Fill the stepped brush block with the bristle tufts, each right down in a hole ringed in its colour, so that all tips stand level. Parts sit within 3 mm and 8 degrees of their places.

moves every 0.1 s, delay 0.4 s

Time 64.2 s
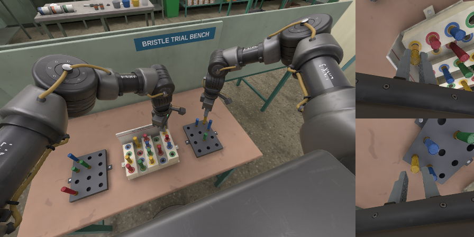C552 R535645372500600500462500408027e581542348 L480643347500600500465500406015e439547309

R499513500 L500514500
R500514500 L500517500
R500513500 L500517500
R500511500 L500511500
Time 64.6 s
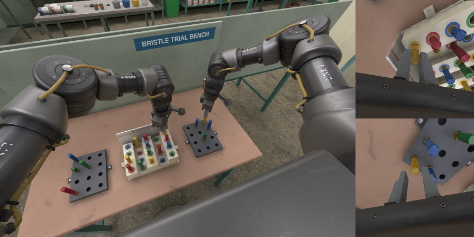C552 R535647372500600500462500408027e580543348 L479644347500600500465500406015e439548309

R499508501 L500503500
L500501500
L500499500
hold
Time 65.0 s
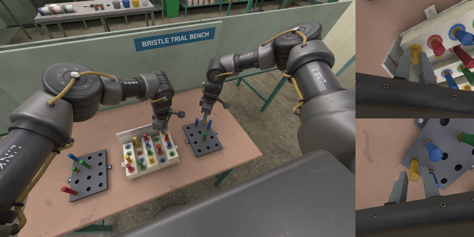C552 R535652372500600500462500408027e579546349 L479648347500600500465500406016e440552309

hold
R500499499500500500473 L500499500500500500512
hold
R500500500
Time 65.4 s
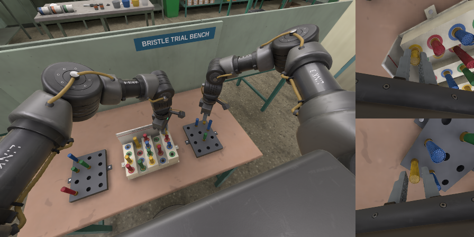C552 R535654372500600500462500408027e579548349 L480648346500600499465499406015e440551309

hold
hold
hold
R500496500 L500496499
R500488500 L500488500
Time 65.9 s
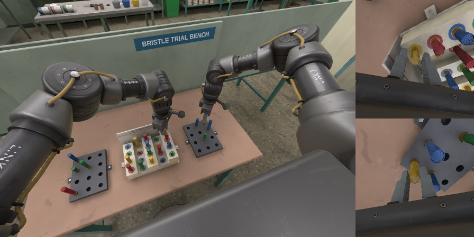C552 R535653372500600500462500408016e579548349 L480648347500600499465499406027e440551309

R498475499 L498477499
R495461496 L495468498
R490452493 L484469493
R483449488 L469479486
R474454483 L456491480
